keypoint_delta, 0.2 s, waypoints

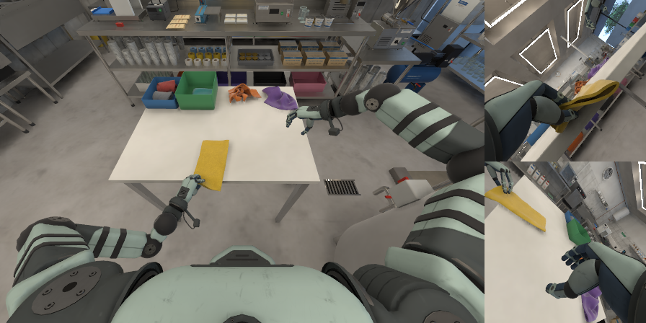R 208 448 454, -15 98 9, -84 -18 52, 50, tips 13 8 104, 18 70 105, 3 71 105, -11 71 102. L -170 597 303, 26 66 70, -23 75 -62, 2, tips 13 -29 106, 21 -43 106, 2 -45 107, -11 -40 102. Base. Head 0 56. Camera 1412, 0 83 56, 100 0 0

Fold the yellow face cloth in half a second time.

R500500500500500500500500500t500499500i500501500m501500500r500500499 L499496501503498500501505495t502474489i495513495m502510495r500501499 B500500500
